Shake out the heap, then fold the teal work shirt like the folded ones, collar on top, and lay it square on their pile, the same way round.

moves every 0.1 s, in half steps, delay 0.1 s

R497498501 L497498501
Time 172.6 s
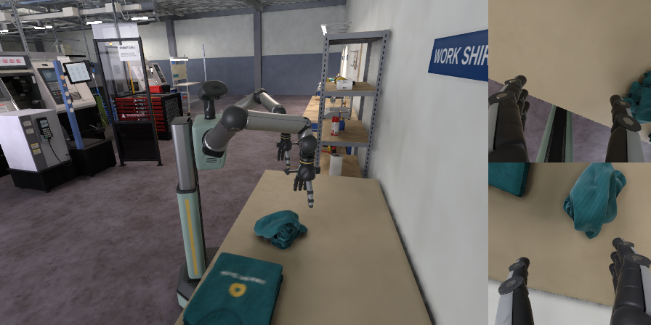C522 R558641499499600500491500600126t500425645i523574647m500574647r477574647e486551490 L555647614500600500508500400126t500576645i523426647m500426647r477426647e522555679

R497494501 L497494503
R497484503e506486502 L497486503e501488496
R497470503e506472502 L497472501e503476497
R497458503e506462502 L497460501e501464496
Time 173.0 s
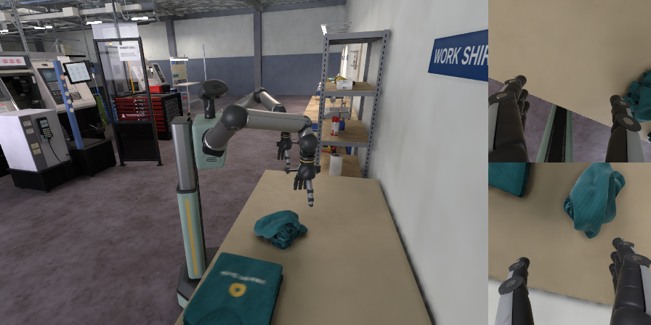C522 R558639499499600500491500600126t500425645i523574647m500574647r477574647e486550490 L555645614500600500508500400126t500576645i523426647m500426647r477426647e522554679

R497450501e505458504 L497452503e499458496
R497448501e505454506 L497448503e499456496
R497450503e505456504 L497452501e499458496
R497456503e505458504 L497456501e499460496
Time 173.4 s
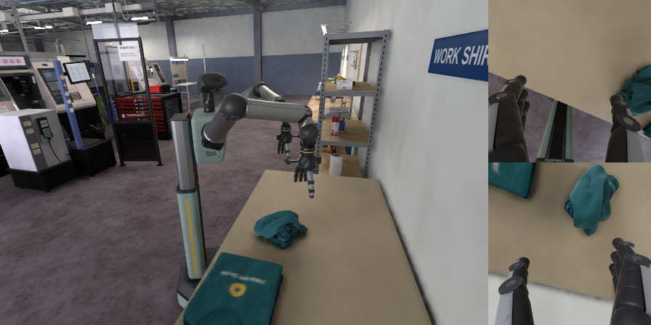C522 R558627499499600500491500600126t500425645i523574647m500574647r477574647e485538491 L555633614500600500508500400126t500576645i523426647m500426647r477426647e521542679

R497462501e506462502 L497462501e501464496
R497460501e506462502 L497462501e501464496
R497458503e506460502 L497458503e501462496
R497458503e506460502 L497458503e501462496
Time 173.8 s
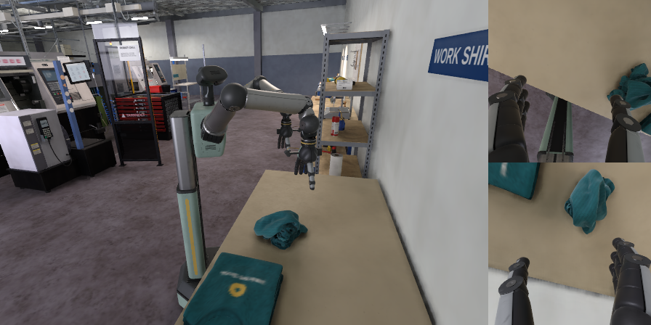C522 R558618499499600500491500600126t500425645i523574647m500574647r477574647e485529491 L555624614500600500508500400126t500576645i523426647m500426647r477426647e521534679

R497458503e506460502 L497458503e501462496
R497456501e506460502 L497458501e501460496
R497460501e506460502 L497460501e501462496
R497460503e506460502 L497462501e501464496
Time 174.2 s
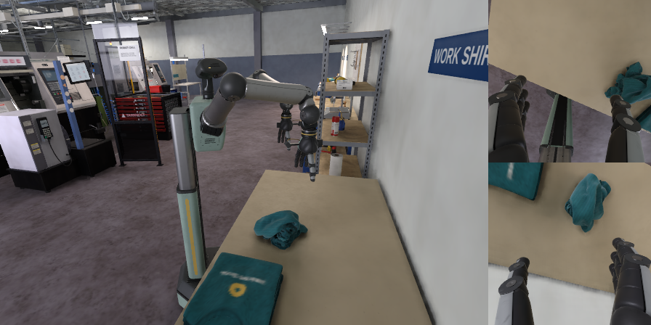C522 R558610499499600500491500600126t500425645i523574647m500574647r477574647e486521491 L555616614500600500508500400126t500576645i523426647m500426647r477426647e521525678

R497462503e506462502 L497462503e503464497
R497470503e507466498 L497470503e505468497
R496482501e506480500 L497482503e505480497
hold
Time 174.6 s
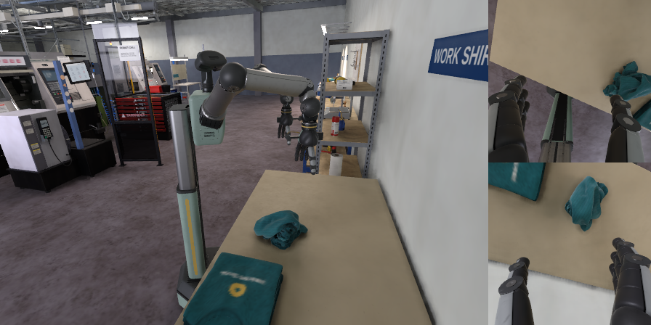C522 R558604499499600500491500600126t500425645i523574647m500574647r477574647e486514490 L555609614500600500508500400126t500576645i523426647m500426647r477426647e522519679

hold
hold
hold
R497496503
B500500496
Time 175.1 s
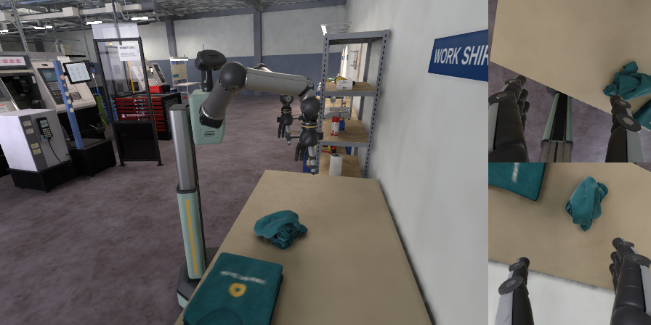C522 R558604499499600500491500600126t500425645i523574647m500574647r477574647e486514490 L555610614500600500508500400126t500576645i523426647m500426647r477426647e522518679

B500500485
B500500469
B500500453
B500500443
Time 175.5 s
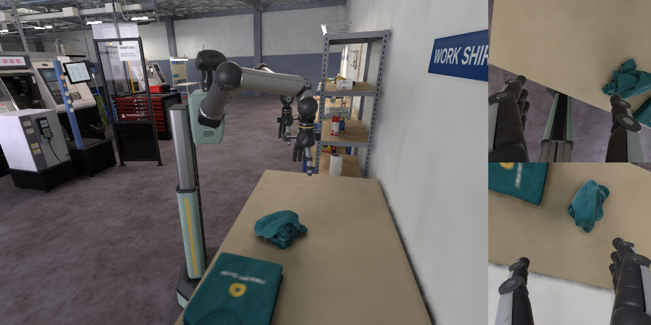C522 R553603493499600500496500600126t500425645i523574647m500574647r477574647e480514488 L555610609500600500504500400126t500576645i523426647m500426647r477426647e525518674

B500500436
B500500432
B500500435
B500500442
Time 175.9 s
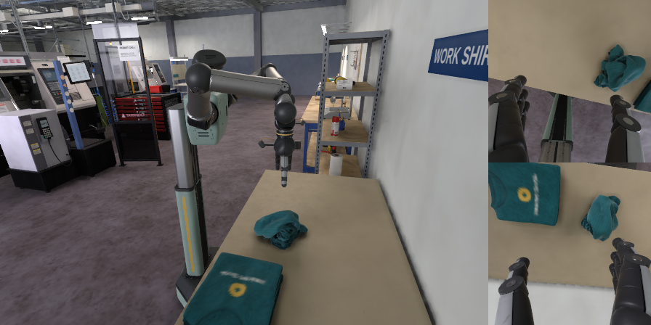C522 R527604472499600500515500599126t500425645i523574647m500574647r477574647e454514481 L551609585500600501484501401126t500576645i523426647m500426647r477426647e535518656

B500500450
L499500504 B500500465
B500500481
hold
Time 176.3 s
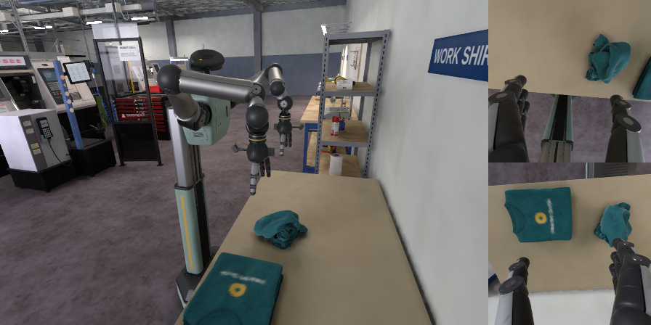C522 R503604459499600500530500595126t500425645i523574647m500574647r477574647e433514480 L545610567500600501469501405126t500576645i523426647m500426647r477426647e540518639

hold
hold
hold
hold
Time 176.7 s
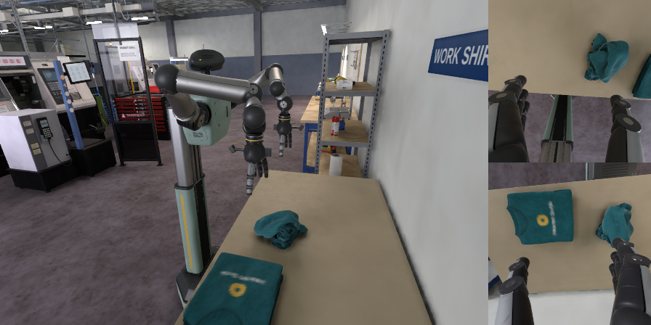C522 R503604459499600500531500595126t500425645i523574647m500574647r477574647e433514480 L546610567500600500469500405126t500576645i523426647m500426647r477426647e540518639

L494508500500494500500t500498500i500502500m500502500r500502500
L492518499500486500500t500495500i500505500m500505500r500505500e499504489
L487530500500478500500t500492500i500508500m500508500r500508500e498504487
L484536499500470500500t500490500i500510500m500510500r500510500e502516486
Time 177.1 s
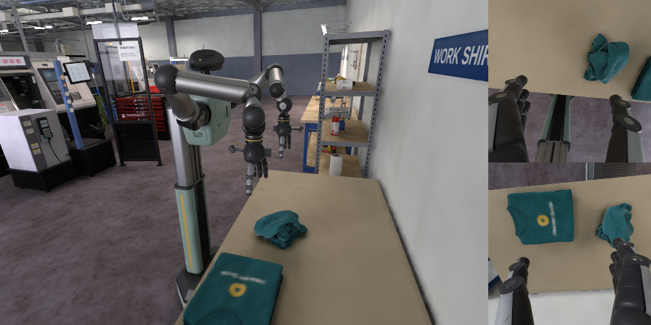C522 R503604459499600500531500595126t500425645i523574647m500574647r477574647e433514480 L545612566500600501474501404126t500574645i523428647m500428647r477428647e540519638

L482542498500468500500t500490500i500511500m500511500r500511500
L482542496498468499500t500491500i500511500m500511500r500511500
L482542496498468499500t500493500i500511500m500511500r500511500
L482540496500468500500t500494500i500511500m500511500r500511500
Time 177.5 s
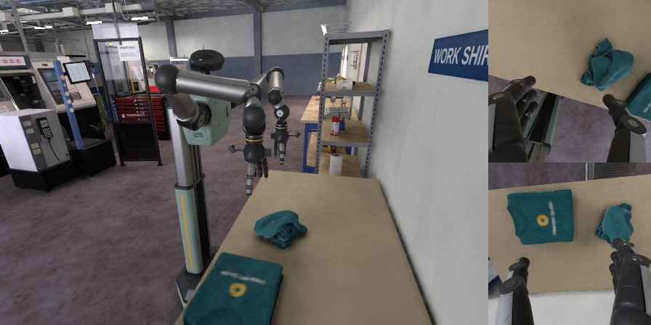C522 R503604459499600500531500595126t500425645i523574647m500574647r477574647e433514480 L541622565500600500500500400101t500561646i523443647m500443647r477443647e542526635

L482540496500470500500t500494500i500504500m500504500r500504500
L482540496500470500500t500493500i500504500m500504500r500504500
L482542496500470500500t500494500i500499500m500499500r500499500
L482542496498468499500t500495500i500505500m500505500r500505500
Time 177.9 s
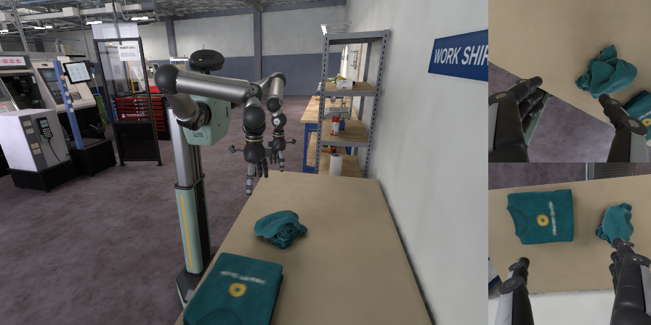C522 R503604459499600500531500595126t500425645i523574647m500574647r477574647e433514480 L537632564500600501524501403087t500555646i523450647m500450647r477450647e544533632

L484540497498468499500t500501499i500501500m500501500r500501500
L482540496500468500500t500499500i500502500m500502500r500502500
L482540496500470500500t500498500i500501500m500501500r500501500
L482542496500470500500t500485500i500507500m500507500r500507500
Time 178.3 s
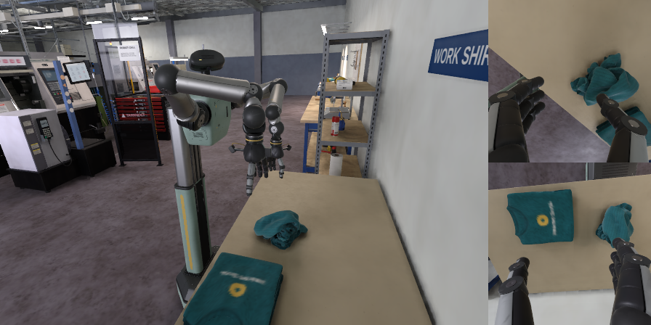C522 R503604459499600500531500595126t500425645i523574647m500574647r477574647e433514480 L534640562500600500544500410083t500553645i523452647m500452647r477452647e545539629

L484542497500468500500t500498500i500500499m500500499r500500499
L482542496500468500500t500499500i500499500m500499500r500499500
L482540496498470499500t500504499
L482542496499470497500i500498500m500498500r500498500
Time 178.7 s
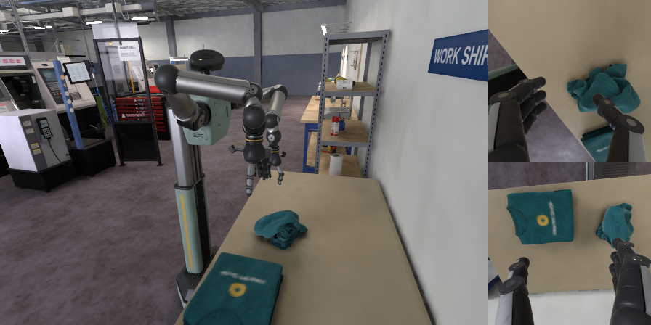C522 R503604459499600500531500595126t500425645i523574647m500574647r477574647e433514480 L531650561499600501564501423076t500548646i523454646m500454646r477454646e545547626

L484542499500468500500
L482540496500468500500
R499498504 L482540496500470500500
L482540496500470500500
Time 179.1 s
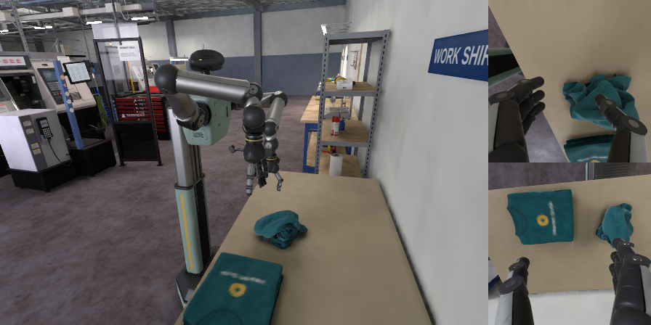C522 R503604459499600500531500595126t500425645i523574647m500574647r477574647e433514480 L527659559500600500581500441080t500550645i523452647m500452647r477452647e545556623

L484540497498468499500e493530483
L484540497498470499500e492530487
L486532498500476500500
L488522498500482500500
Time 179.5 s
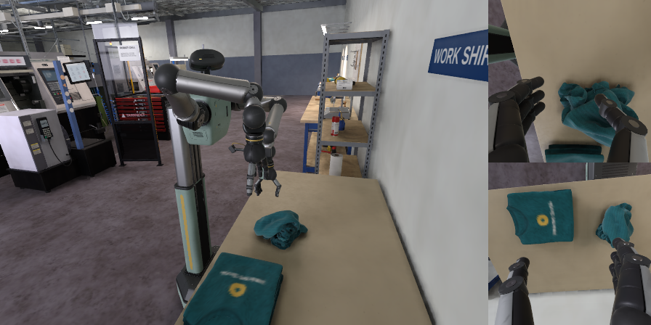C522 R503604459499600500531500595126t500425645i523574647m500574647r477574647e433514480 L524670558500600500593500464080t500550645i523452647m500452647r477452647e543565620

L494508500
hold
hold
hold
hold
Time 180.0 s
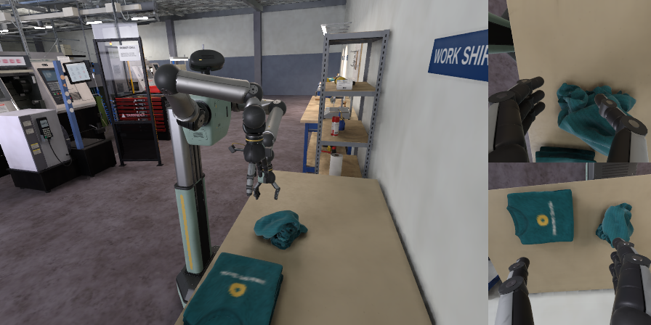C522 R503604459499600500531500595126t500425645i523574647m500574647r477574647e433514480 L523672557500600500595500469080t500550645i523452647m500452647r477452647e542566620

L499498504
L499496504
L499496504
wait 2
L490510491500498500500t500497500i500502500m500502500r500502500
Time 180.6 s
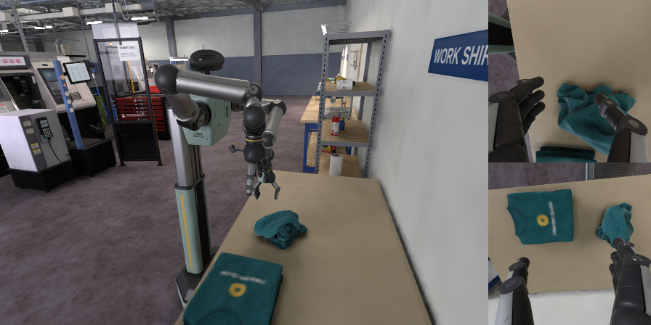C522 R503604459499600500531500595126t500425645i523574647m500574647r477574647e433514480 L523671558500600500595500469080t500550645i523452647m500452647r477452647e543566620

L481526475t500494500i500505500m500505500r500505500
L474544464i500505500m500505500r500505500
L473560460i500505500m500505500r500505500
L479574468i500504500m500504500r500504500e459570470
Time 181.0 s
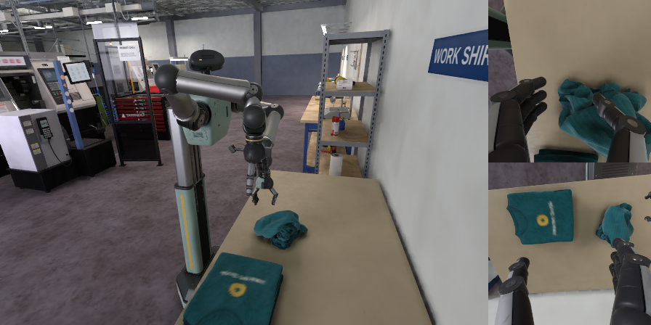C522 R503604459499600500531500595126t500425645i523574647m500574647r477574647e433514480 L519679551500600501595501470071t500545645i523456647m500456647r477456647e538571614

L489578482t500497500e464580487
L495568496t500496500i500502500m500502500r500502500e473572500
L499548502t500499500e480554504
L499524504t500499500
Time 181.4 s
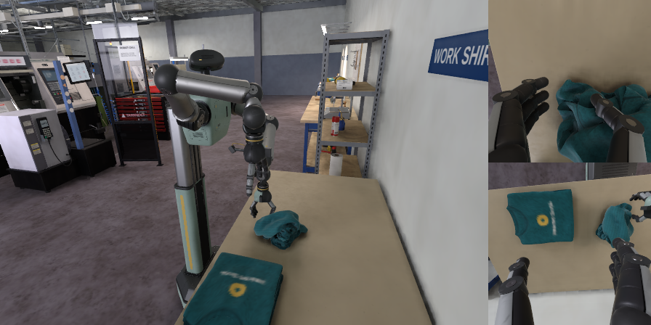C522 R503604459499600500531500595126t500425645i523574647m500574647r477574647e433514480 L517695547500600501595501470065t500542645i523459647m500459647r477459647e531586610

L497506501
hold
L497498501498500499500
hold
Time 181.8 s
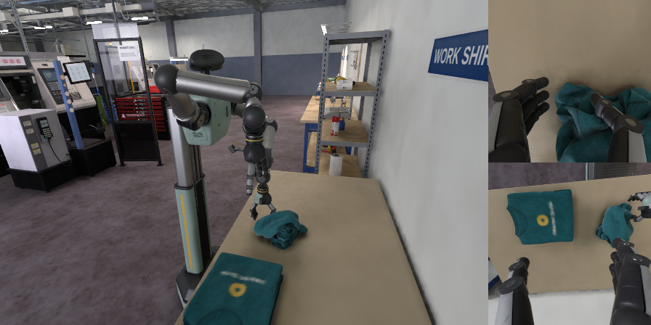C522 R503604459499600500531500595126t500425645i523574647m500574647r477574647e433514480 L516697547500600500595500470065t500542645i523459647m500459647r477459647e530590610

hold
L499498504
L499502504
L499508504
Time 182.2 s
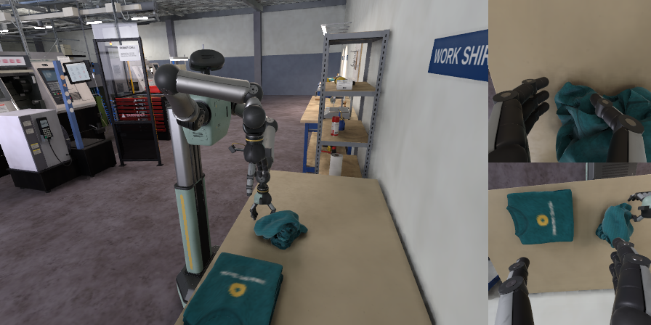C522 R503604459499600500531500595126t500425645i523574647m500574647r477574647e433514480 L517697547500600500595500470065t500542645i523459647m500459647r477459647e530590611

L497510503
L497510501
L499508502
L499508502
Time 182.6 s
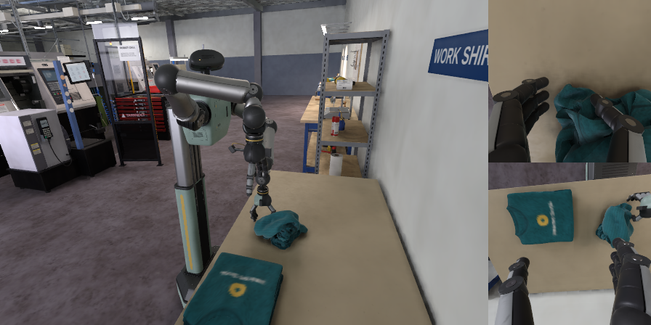C522 R503604459499600500531500595126t500425645i523574647m500574647r477574647e433514480 L517700547500600500595500470065t500542645i523459647m500459647r477459647e529591610

L499510502e492516499
L499510504e491520501
L499508504e491518501
L499508504
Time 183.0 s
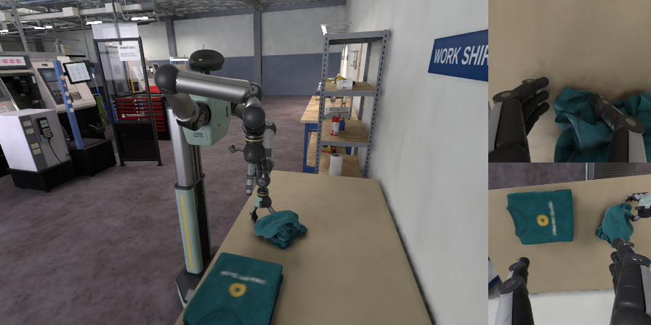C522 R503604459499600500531500595126t500425645i523574647m500574647r477574647e433514480 L517702547500600500595500470065t500542645i523459647m500459647r477459647e527594611

L499510504
L499510502
L499510502
L499498504
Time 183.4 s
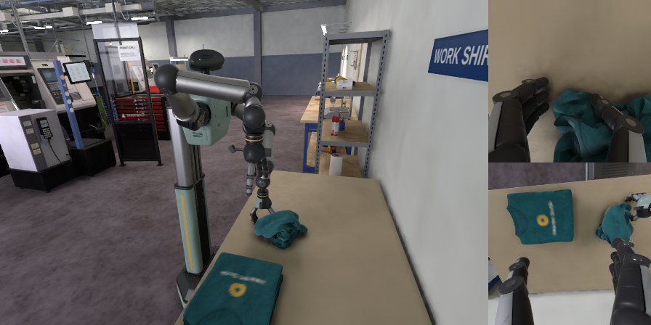C522 R503603459499600500531500595126t500425645i523574647m500574647r477574647e433514480 L517704547500600500595500470065t500542645i523459646m500460646r477460647e527595611

hold
hold
Lt500500501
hold
